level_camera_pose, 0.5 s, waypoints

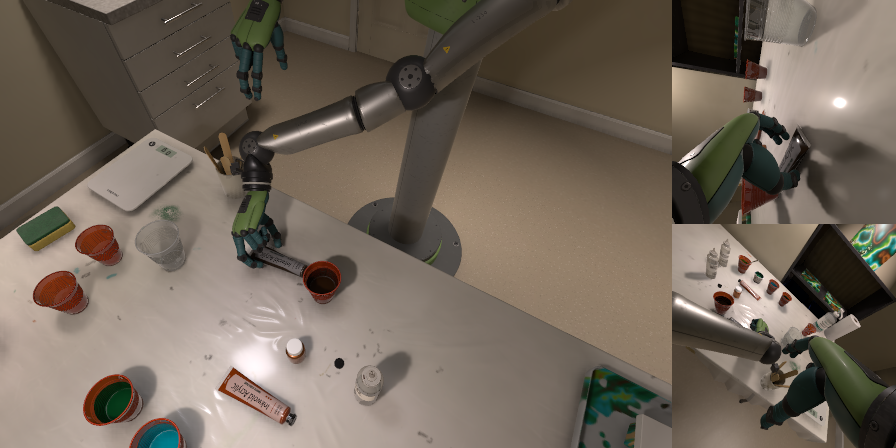R -134 414 664, 0 100 0, -44 0 -90, 96, tips 15 -11 123, 24 102 125, 6 105 125, -10 40 68, -21 39 61. L -149 676 418, 44 80 -39, 61 5 79, 49, tips 16 -15 124, 24 -79 126, 7 -79 125, -10 -41 66, -21 -39 59. Camera 699, 0 81 59, 100 0 0
R467603416500600500456500410096t500500500i500500500m500500500r500500500l500500500 L463669355544580461561505579049t500500500i500500500m500500500r500500500l500500500

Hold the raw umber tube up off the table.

R467603416500600500456500410056t500523501i500477500m500476500r500500498l500500499 L463653354544580461561505579050r500500499
